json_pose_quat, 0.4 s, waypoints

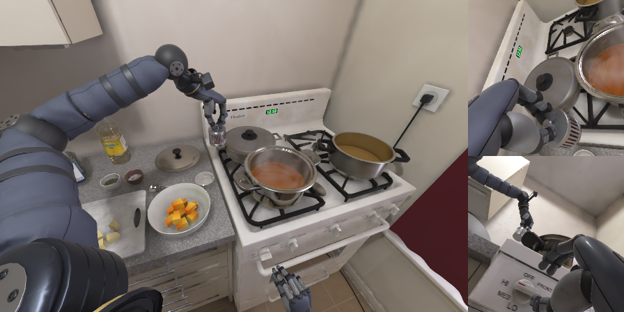R 382 48 821, 50 86 1, 1 -2 100, 35, tips 15 22 125, 23 72 125, 6 72 125, -10 40 66, -21 39 60. L 533 371 1194, 0 -1 -100, -98 20 0, 6, tips 14 -39 124, 24 -59 125, 6 -62 125, -10 -43 56, -22 -42 51. Base. Head 32 38. Camera 124 46 1474, 67 42 -61, 53 -85 0
{"right": {"position": [0.382, 0.048, 0.821], "rotation": [0.178, 0.191, 0.677, 0.688], "gripper": 0.035, "thumb": [0.015, 0.022, 0.125], "index": [0.023, 0.072, 0.125], "middle": [0.006, 0.072, 0.125], "ring": [-0.010, 0.040, 0.066], "little": [-0.021, 0.039, 0.060]}, "left": {"position": [0.533, 0.371, 1.194], "rotation": [0.003, 0.634, -0.773, 0.002], "gripper": 0.006, "thumb": [0.014, -0.039, 0.124], "index": [0.024, -0.059, 0.125], "middle": [0.006, -0.062, 0.125], "ring": [-0.010, -0.043, 0.056], "little": [-0.022, -0.042, 0.051]}, "base": [0.000, 0.000, 0.000], "head": [0.558, 0.662]}

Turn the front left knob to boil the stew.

{"right": {"thumb": [0.016, 0.022, 0.125], "ring": [-0.010, 0.041, 0.066]}, "left": {"gripper": 0.000, "thumb": [0.017, -0.059, 0.116], "index": [0.021, -0.049, 0.121], "middle": [0.006, -0.052, 0.120], "little": [-0.021, -0.041, 0.051]}}
